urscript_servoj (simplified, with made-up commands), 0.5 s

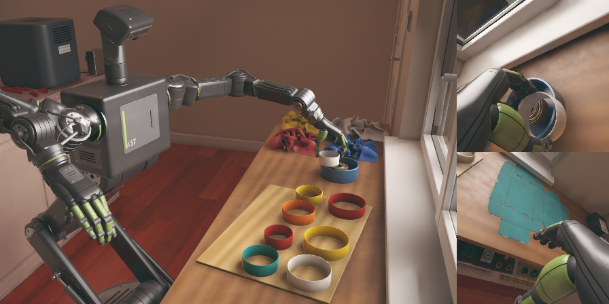R joints 39 135 -43 134 110 -35 14, 300 -411 236, 0 0 -100, 100 0 0, 96, tips 15 -12 123, 21 106 124, 4 106 125, -13 107 122, -28 104 102. L joints 71 76 -73 90 59 -63 51, 518 509 106, -1 -2 -100, -87 -50 1, 67, tips 15 -6 125, 24 -88 125, 6 -89 125, -10 -42 56, -22 -41 51. Torso joints 320. Base. Camera 949 -957 728, -46 80 -38, 87 50 -1
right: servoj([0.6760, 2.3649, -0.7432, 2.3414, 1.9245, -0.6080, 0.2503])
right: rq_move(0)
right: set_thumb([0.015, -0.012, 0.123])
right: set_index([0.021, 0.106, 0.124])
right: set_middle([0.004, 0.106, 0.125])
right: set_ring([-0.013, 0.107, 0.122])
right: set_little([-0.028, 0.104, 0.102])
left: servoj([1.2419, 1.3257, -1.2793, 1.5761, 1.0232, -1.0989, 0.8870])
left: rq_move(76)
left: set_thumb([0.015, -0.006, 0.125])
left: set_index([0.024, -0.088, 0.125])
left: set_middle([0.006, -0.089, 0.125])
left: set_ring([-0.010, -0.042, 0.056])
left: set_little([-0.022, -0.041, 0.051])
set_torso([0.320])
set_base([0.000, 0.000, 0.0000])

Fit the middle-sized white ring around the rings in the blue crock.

left: servoj([1.2182, 1.2578, -1.2572, 1.2836, 1.1138, -0.9696, 0.6403])
left: rq_move(116)
left: set_thumb([0.016, -0.017, 0.124])
left: set_index([0.023, -0.082, 0.126])
left: set_middle([0.006, -0.083, 0.125])
left: set_ring([-0.011, -0.043, 0.056])
